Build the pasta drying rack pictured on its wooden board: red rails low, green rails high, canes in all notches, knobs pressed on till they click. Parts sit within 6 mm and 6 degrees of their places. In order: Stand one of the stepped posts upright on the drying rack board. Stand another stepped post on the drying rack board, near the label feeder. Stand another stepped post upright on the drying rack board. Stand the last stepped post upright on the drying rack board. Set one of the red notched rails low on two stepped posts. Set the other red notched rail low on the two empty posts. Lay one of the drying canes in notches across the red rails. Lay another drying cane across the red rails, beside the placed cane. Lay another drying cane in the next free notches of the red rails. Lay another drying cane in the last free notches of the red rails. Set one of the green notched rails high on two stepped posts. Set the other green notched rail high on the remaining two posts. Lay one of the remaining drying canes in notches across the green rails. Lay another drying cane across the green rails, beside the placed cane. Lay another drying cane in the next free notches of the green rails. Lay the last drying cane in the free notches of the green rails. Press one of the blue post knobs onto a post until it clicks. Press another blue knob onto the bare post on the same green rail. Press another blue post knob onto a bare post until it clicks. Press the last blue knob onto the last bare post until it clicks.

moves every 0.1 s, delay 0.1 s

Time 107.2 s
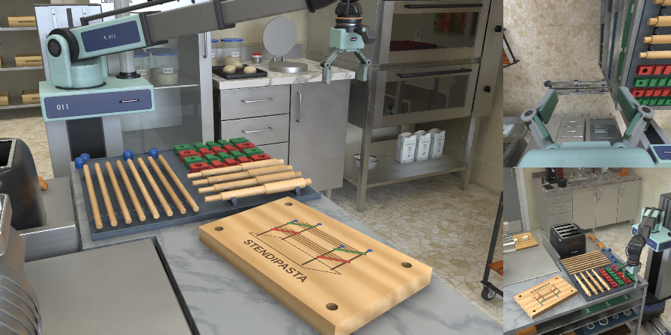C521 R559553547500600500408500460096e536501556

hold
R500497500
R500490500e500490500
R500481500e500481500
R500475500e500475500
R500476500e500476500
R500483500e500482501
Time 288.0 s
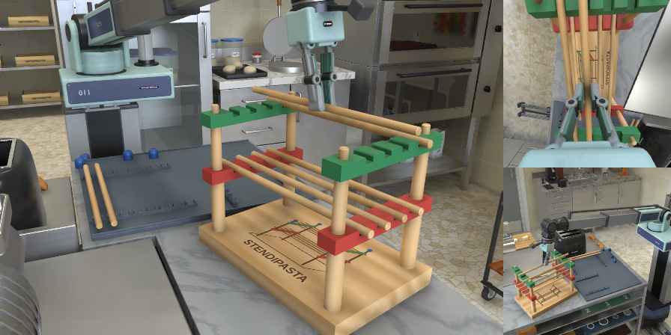C521 R527538426512598484421500439011e505487455

hold
R499507500
R499513500
R499518500
R499517500
R499511500
hold
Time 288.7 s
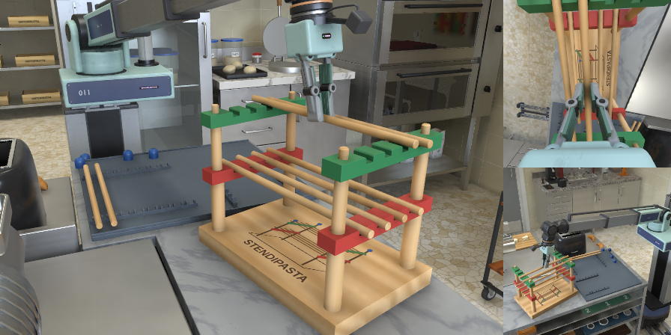C521 R526542426512598484421500439011e505491455

hold
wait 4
R500501500500500500510
R500501500500500500505
hold
hold
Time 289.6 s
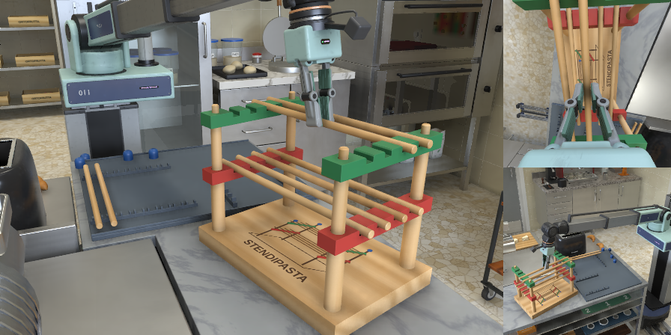C521 R526544426512598484421500439019e505492455

hold
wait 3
R499486500
R496473502
R485466509500501500500
R471469517500502500500
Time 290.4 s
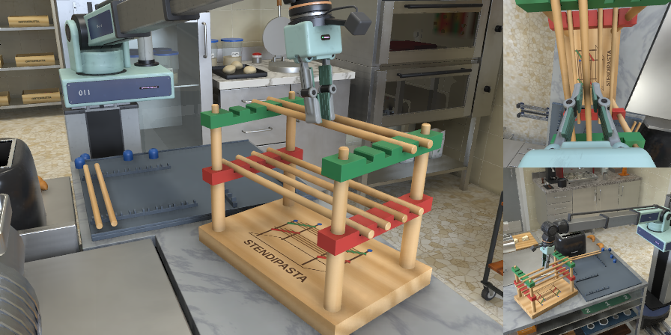C521 R526541426512598484421500439016e505490455

R456482525500503500500
R446493530500504500500
R440503533500504500500
R439508534500504500500
R441511533500504501500
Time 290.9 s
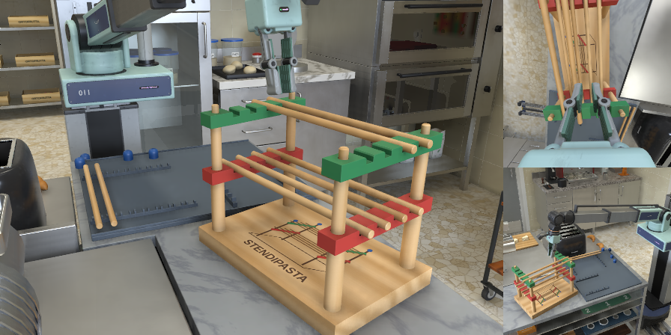C521 R509533436512598483418500443016e489483466

R443512531500504501500
R447513529500504501500
R448515528500504500500
R447518529500504500500
R445521530500504500500
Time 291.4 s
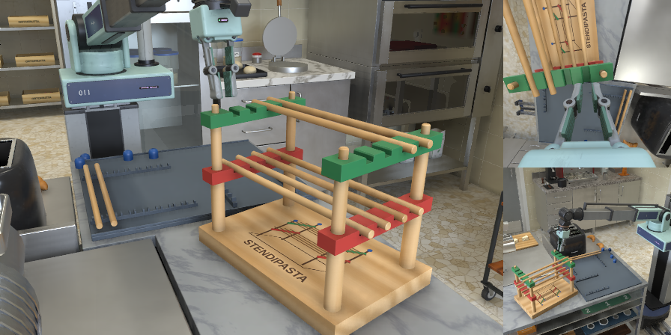C521 R485538448510598482415499447016e467488480

R443525530500504500500
R443528530500504500500
R444531530
R445533530500503500500
R446535529500504500500
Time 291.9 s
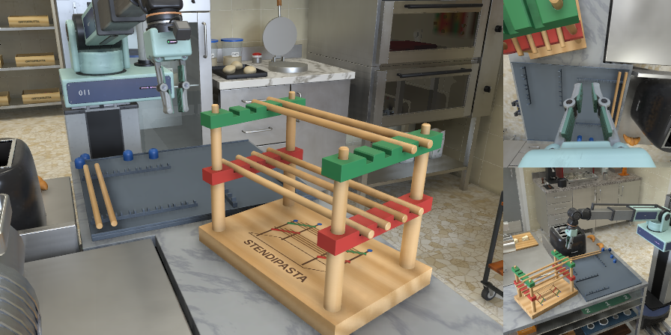C521 R462549461510598482412500452016e446498493

R446536529500504500500
R447536529500504501500
R447537529500504501500
R447538528
R449540528501503500500
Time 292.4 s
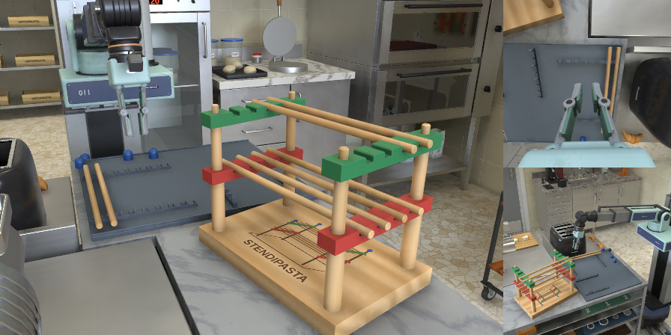C521 R440563473509598481410500457016e426511507

R451543526501503500500
R457546523500503500500
R467545517500503500500
R479540512
R490527506
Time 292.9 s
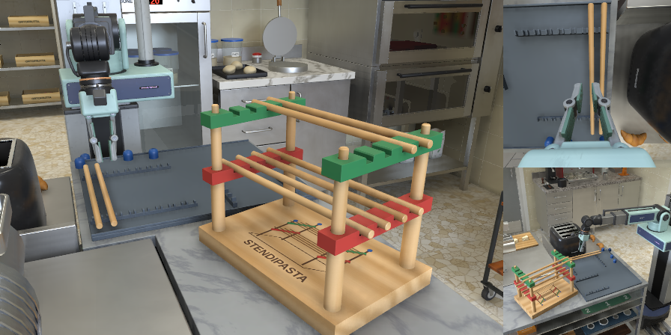C521 R421581483508598481408500461016e409527518

R496514503
hold
hold
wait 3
R500513499
R500525499
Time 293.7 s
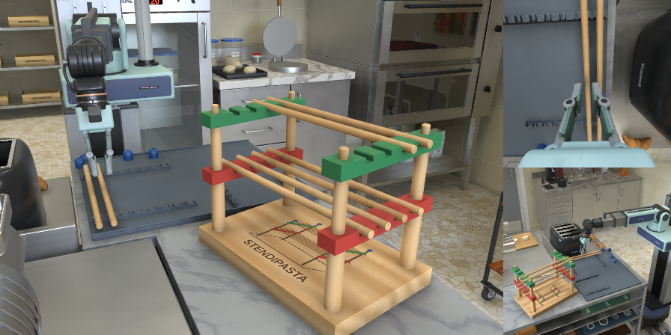C521 R418588485508598481408500461016e407532520

R500531499
R500528500
R500517500
R500509500
hold
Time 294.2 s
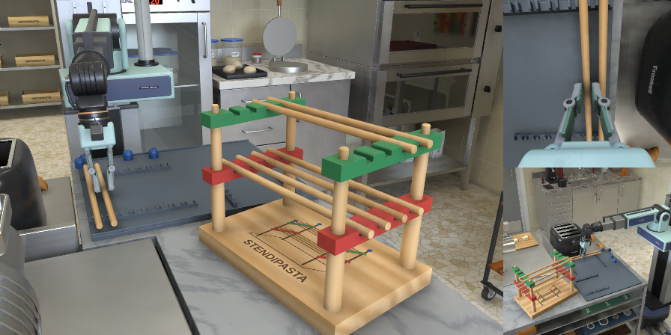C521 R418598485508598481408500461016e407541519

hold
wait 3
R500500500500500500484
hold
hold
hold
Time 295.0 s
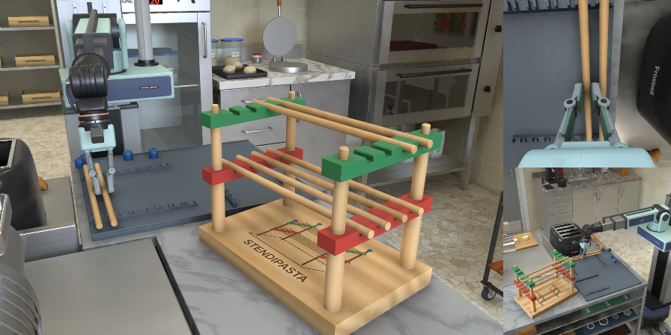C521 R418599485508598481408500461011e407541519

hold
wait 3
R500484500
R502468499
R509450494
R518442488499499500500
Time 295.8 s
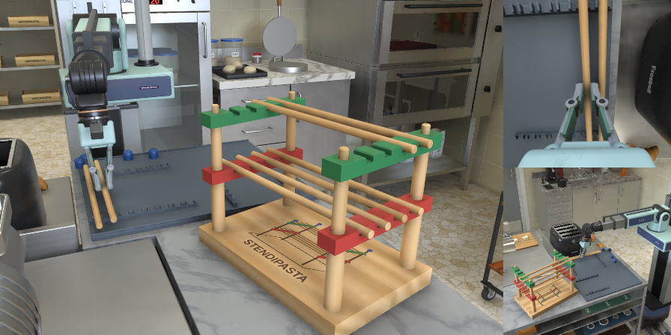C521 R418595484508598481408500461011e407538519

R528440480499498500500
R536442475499497500500
R541446471499497500500
R545450469499497499500
R547452468499497499500
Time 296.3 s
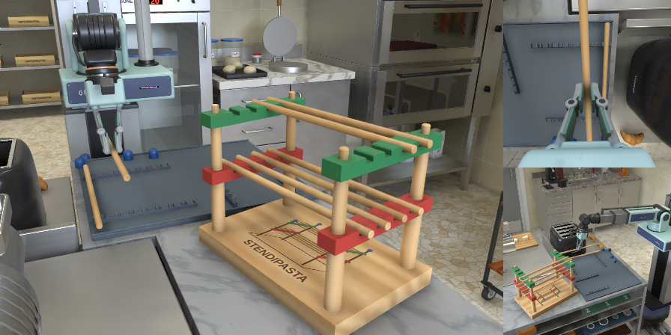C521 R429571477508598480409499459011e417518512

R548453467499496499500
R548455466499496499500
R549456466499496499500
R550458466499497499500
R550460465499497500500
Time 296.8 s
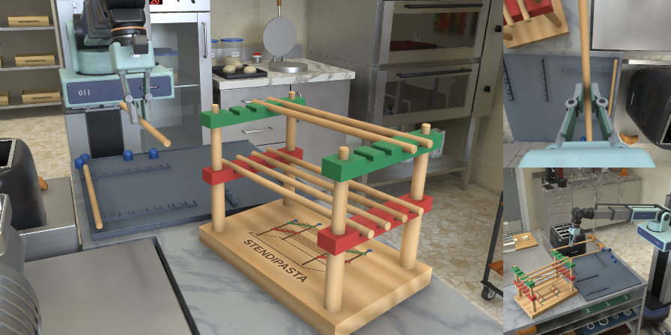C521 R449552463510597480411500454011e433501498

R549465467499497500500
R548470468499496500500
R547476470500496499500
R547480470500496499500
R547484470500497500500
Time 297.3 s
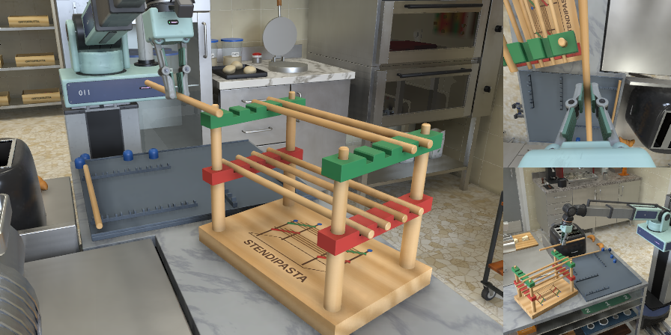C521 R469538450511597479413499450011e452488483

R549486470500496500500
R554488469500496500500
R558489467501496500500
R562491465501495500500
R563494464501495501500
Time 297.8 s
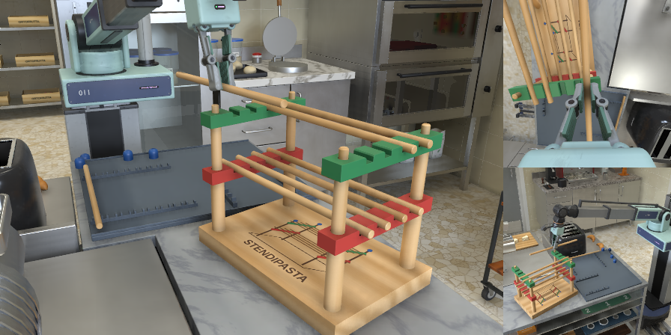C521 R490532437512597481416500446011e471482469

R563499465501495501500
R560506467501495501500
R548517474
R533525482
R517521491500499500500
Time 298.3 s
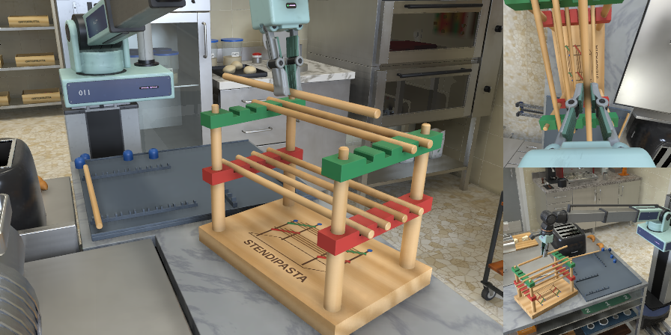C521 R515532423512598483420499440011e495482453

hold
R501504499
R500501500
hold
hold
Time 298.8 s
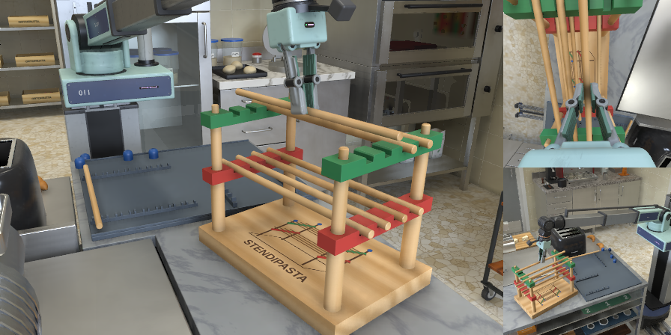C521 R519538420512598483421499439011e499487450

hold
R500506500
R499513500501500499500
R499518500
R499517499
R500511500
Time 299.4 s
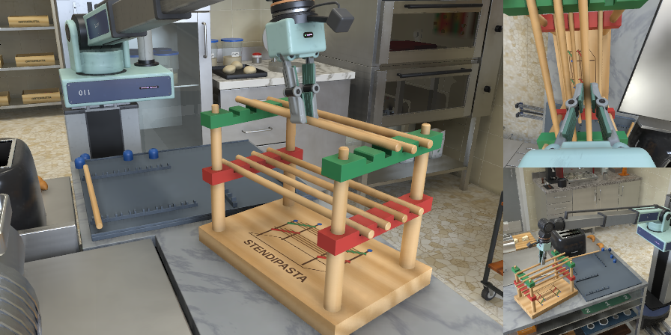C521 R519542420513598484421501439011e498490450

hold
hold
hold
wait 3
R500501500500500500510
R500501500500500500505
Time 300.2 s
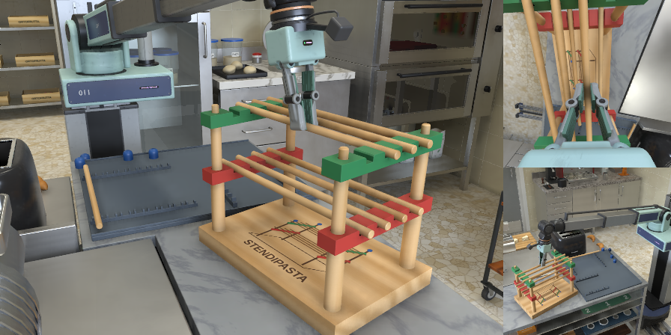C521 R519544420513598484421501439011e498492450

hold
hold
hold
hold
R498486500
R495473502
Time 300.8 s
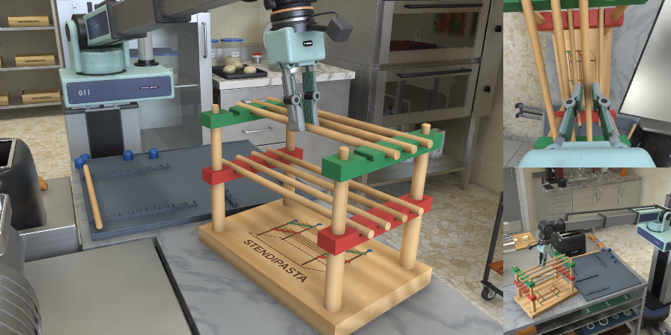C521 R519544420513598484421501439016e498492450

R482464509500501500500
R468465517500502500500
R453477526500503501500
R445488531500503501500
R441499534499504501500
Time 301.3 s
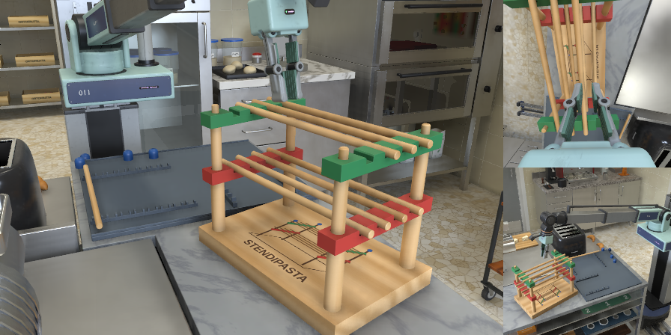C521 R511532425512598484420501441016e490482455

R440506534500504500500
R442510532500504500500
R447512531500503500500
R449515529500503501500
R450518529500504501500
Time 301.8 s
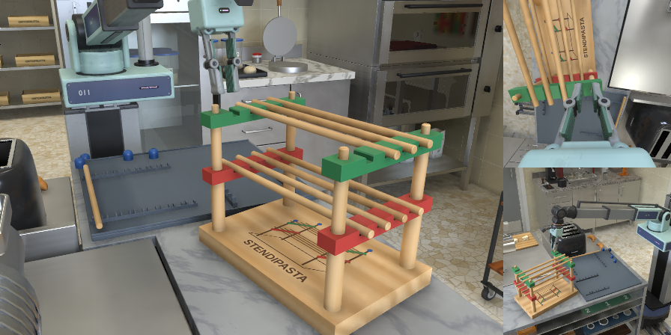C521 R487534439511598483417500445016e468484470

R448523531500504501500
R446527532500504500500
R446532532500504500500
R447534531500504500500
R448536530500504500500
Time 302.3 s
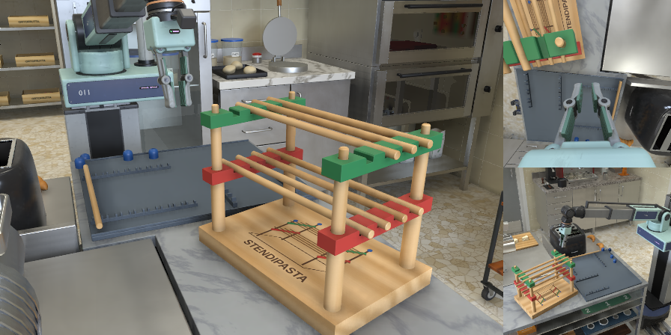C521 R465544451510598482414500450016e449493484

R448538530500504500500
R448539530500504500500
R448538530
R448537531501503500500
R447536531501504500500
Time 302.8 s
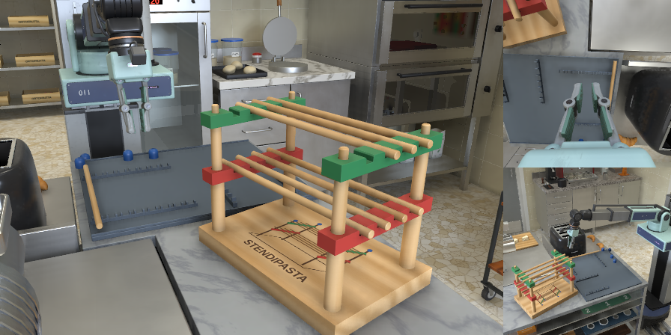C521 R443559464509598481411500454016e429507498

R447536531500504500500
R448536531500504500500
R450539530500504501500
R454542527500504501500
R465542521
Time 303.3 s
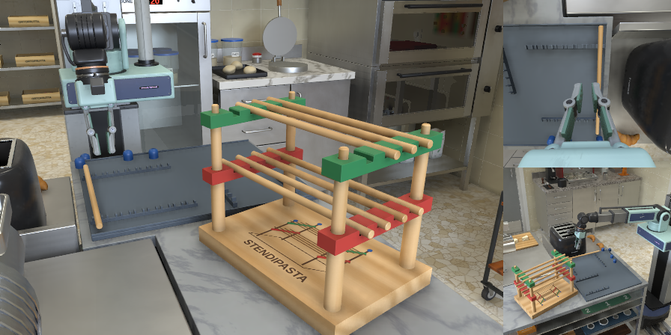C521 R422574476509598481409500459016e410521511

R477538513
R489526507
hold
R499504501
hold
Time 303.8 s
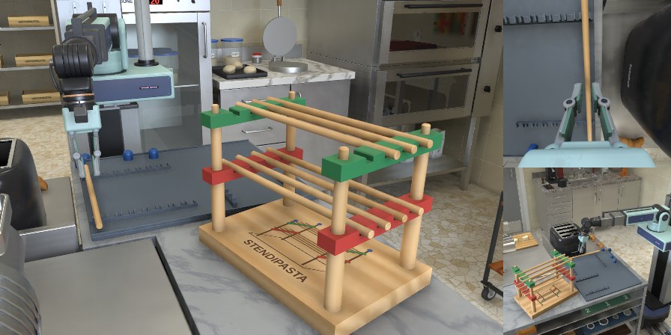C521 R412588482508598481408500461016e402532518

hold
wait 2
R500513499500501499500
R499525499
R499531499
R499528500
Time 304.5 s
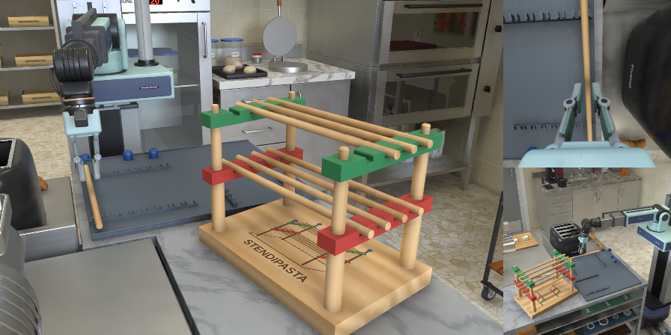C521 R412592482508598481408500462016e402535517

R500517500
R500509500
hold
hold
hold
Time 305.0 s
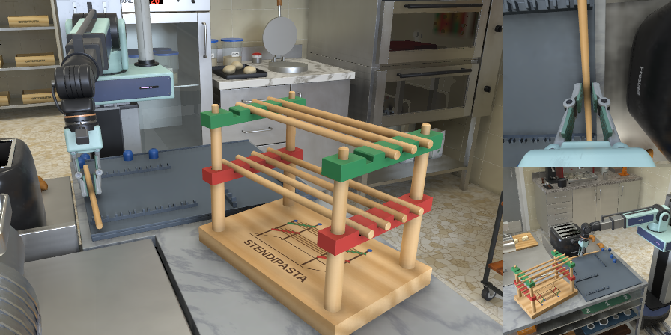C521 R412599482508598481408500462016e402541517

hold
hold
R500500500500500500484
hold
hold
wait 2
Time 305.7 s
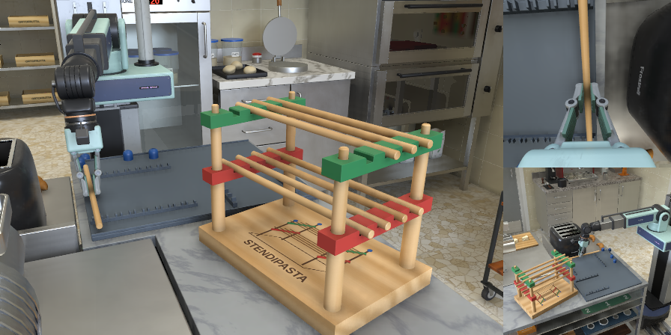C521 R412599482508598481408500462011e402541517

hold
R500485500
R502469498
R510454491500499500500
R521449481500498500500
R533453470500497501500
R541459462500496501500
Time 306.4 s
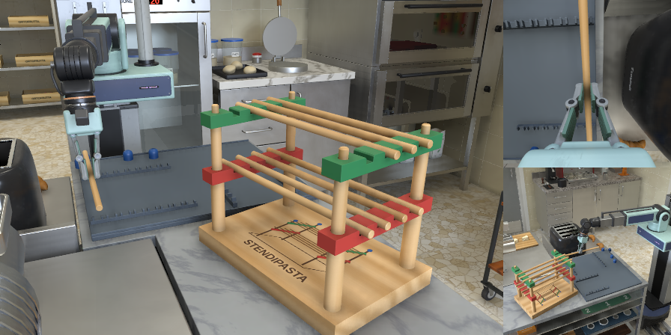C521 R414587480508598481408500461011e404531515

R547466458500495501500
R549469456500495500500
R550470456500495500500
R549469457500496500500
R549467458500496500500
